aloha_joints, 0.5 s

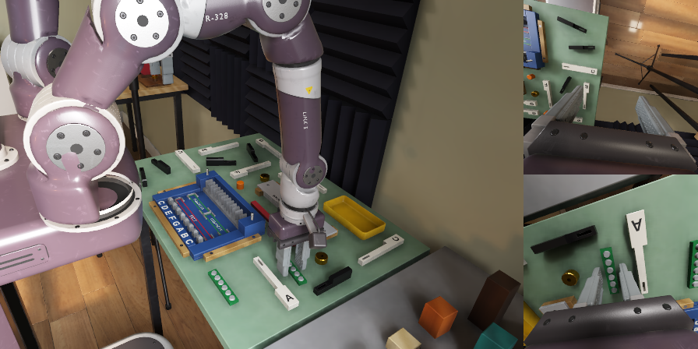R joints 10 33 37 100 -1 10 -94, 384 -248 15, 0 0 -100, -100 9 0, 32. L joints 33 8 25 100 0 47 -33, 363 382 233, 0 0 -100, 0 100 0, 94. Torso joints 702. Base. Camera 16 -668 541, 48 71 -50, 84 -54 5
[0.570, 0.135, 0.438, 1.750, 0.000, 0.819, -0.571, 1.00, 0.180, 0.579, 0.642, 1.749, -0.017, 0.171, -1.645, 0.34, 0.702, 0.000, 0.000, 0.000]

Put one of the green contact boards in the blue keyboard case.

[0.570, 0.135, 0.438, 1.750, 0.000, 0.819, -0.570, 1.00, 0.181, 0.581, 0.644, 1.748, -0.019, 0.167, -1.644, 0.13, 0.702, 0.000, 0.000, 0.000]
